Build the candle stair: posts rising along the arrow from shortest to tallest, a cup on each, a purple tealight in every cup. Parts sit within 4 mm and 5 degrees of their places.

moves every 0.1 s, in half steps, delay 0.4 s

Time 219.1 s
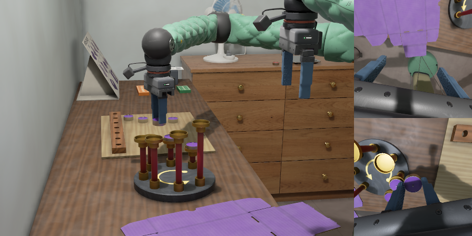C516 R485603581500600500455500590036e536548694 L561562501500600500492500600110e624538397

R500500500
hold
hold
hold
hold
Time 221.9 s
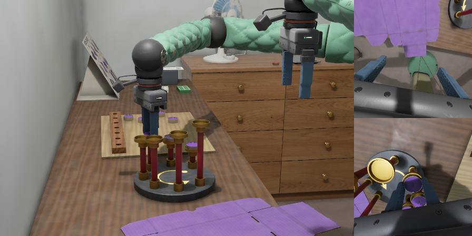C516 R481609569500600500452500588036e533550684 L561562501500600500492500600110e624537397

hold
R502488502
R502474502
R503462506
R503456514
R506464536500502500500
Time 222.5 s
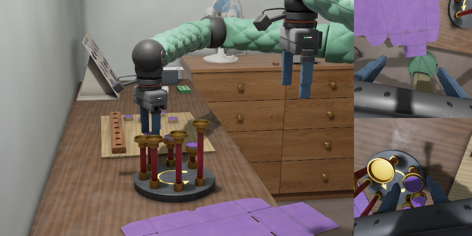C516 R481609569500600500452500588056e533550684 L561562501500600500492500600110e624537397

R509480565500504500500
R511494589498506500500
R512502603498508500500e532506577
R513508605500508500500
R513510605502508500500
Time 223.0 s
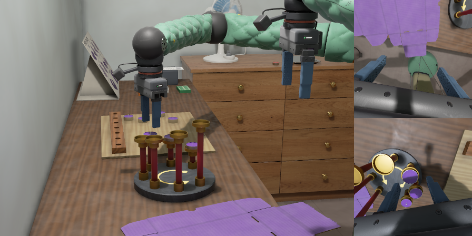C516 R482600574500600500453500588056e536546691 L561562501500600500492500600110e624537398

R513514605502508500500
R513516605500508498500
R514516603500508498500e545512568
R515516605500508500500
R512516603500508500500
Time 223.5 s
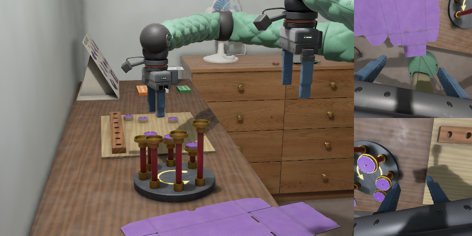C516 R485603605499600500461499592056e547548715 L561562501500600500492500600110e624538397

R513518605500510500500
R512520603500508500500
R513520605500508500500e554512555
R514520601500508500500e553510551
R512520603500508500500e555512549
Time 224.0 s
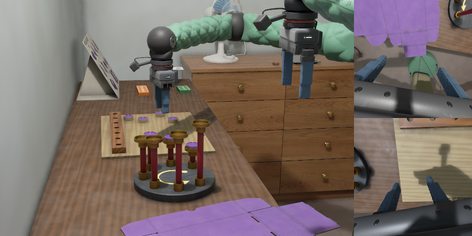C516 R488608630500600500467500594056e563552736 L561562501500600500492500600110e624538397

R512524603502508500500e553512543
R512526603502508500500
R512524601500508500500
R512526601500508500500
R514530599500508500500
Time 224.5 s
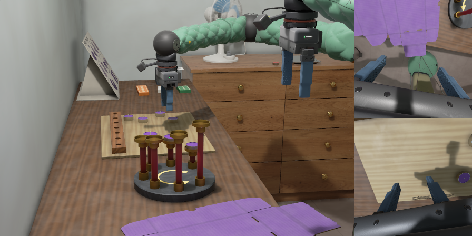C516 R491614659500600499475500597056e581554752 L561562502500600500492500600110e624538397

R513532591500508500500
R510530575502506500500e530508517
R507526548502504500500e515502509
R504516520
R503506506
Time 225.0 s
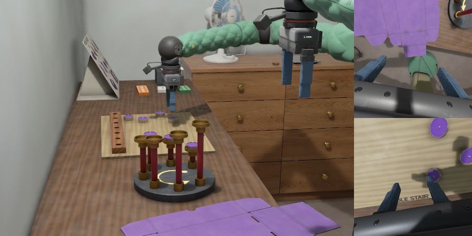C516 R494623687500600499482501598056e598559763 L561561502500600500492500600110e624538397

R502498500
hold
hold
hold
R502496498
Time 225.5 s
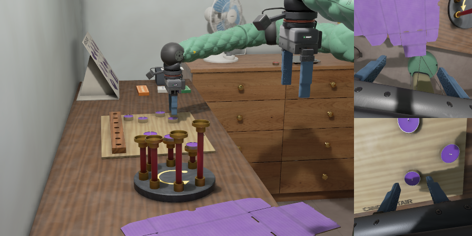C516 R495628696500600500485500599056e601559765 L561562502500600500492500600110e624538397

R501496494
hold
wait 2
R502504500
R502512500
R502520498
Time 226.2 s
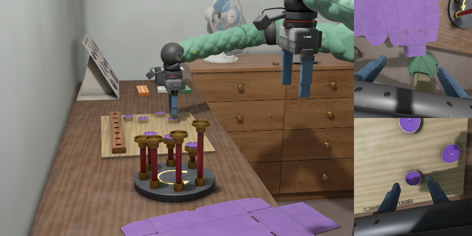C516 R495628696500600500485500599056e601559765 L561561502500600500492500600110e624538397

R502524498
R502520500
R502514500
R502506500
hold
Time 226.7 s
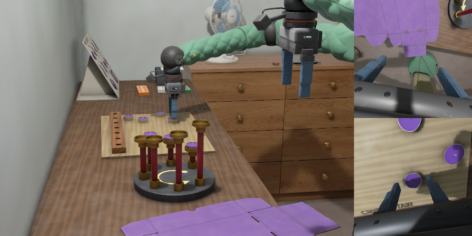C516 R495633696500600500485500599056e600560764 L561561502500600500492500600110e624538397

hold
R502496498500500500475
hold
hold
hold
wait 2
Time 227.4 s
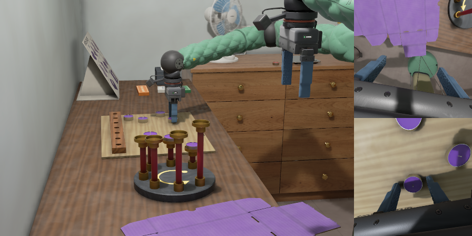C516 R495635696500600500485500599056e600561764 L561561502500600500492500600110e624538397

hold
hold
R502488500
R502476500500500502492
R501466486500502502500
R498460464500504500500
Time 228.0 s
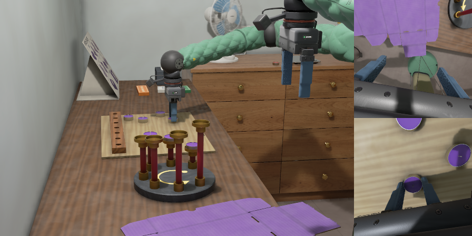C516 R495635696500600500485500599037e600561764 L561561502500600500492500600110e624538397

R494458438500504498500
R490460419500506500500e440488468
R488460405500508500500e434488460
R490462399500510500500e429490455
R492466400500508500500e431490453
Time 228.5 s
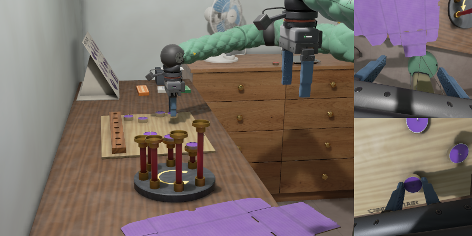C516 R494627688500600500487500599036e596559762 L561561502500600500492500600110e624538397

R490466399500508500500e426490445
R490470399500510500500e426492441
R490470401498508500500e430494441
R490470399498508500500e431488439
R490474399500508500500
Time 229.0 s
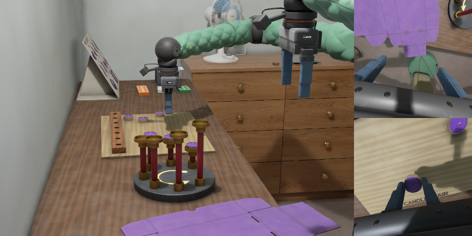C516 R491618661500600500495500600036e580555751 L561562502500600500492500600110e624538397

R490474399500510500500
R488472401500510502500
R490474399500508502500
R490474401498508500500e440492422
R490474401498508500500e441486415
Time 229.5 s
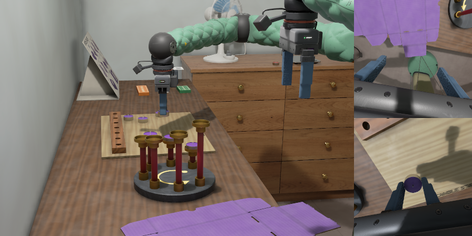C516 R487611634501600500504500600036e562552735 L561562501500600500492500600110e624538397

R490476402500508500500
R490476399500510500500
R490478401498510502500
R488478399498508502500
R488480401500508500500
